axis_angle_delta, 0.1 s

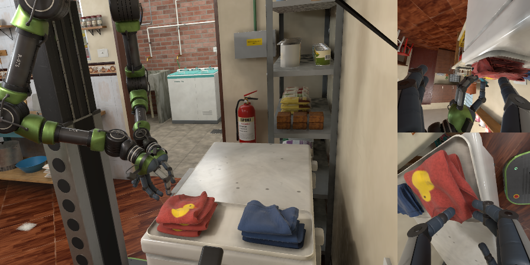R 351 -170 89, 42 2 -91, -89 20 -41, 31, tips 0 -25 145, 12 23 147, -12 24 147. L 267 -73 77, 23 -85 -47, 96 26 0, 126, tips 0 75 145, 12 -74 147, -12 -74 147. Base. Camera 808 -1018 598, -32 90 -30, 95 31 -9

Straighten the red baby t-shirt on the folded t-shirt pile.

right position: 0.8 0.3 -1.2; rotation: -0.71 -0.14 0.69 1.8; gripper: 3.2; thumb: 0.0 0.0 0.0; index: 0.0 0.0 0.0; middle: 0.0 0.1 0.0
left position: 0.0 0.0 0.0; thumb: 0.0 0.0 0.0; index: 0.0 0.0 0.0; middle: 0.0 0.0 0.0
base: 0.0 0.0 0.0
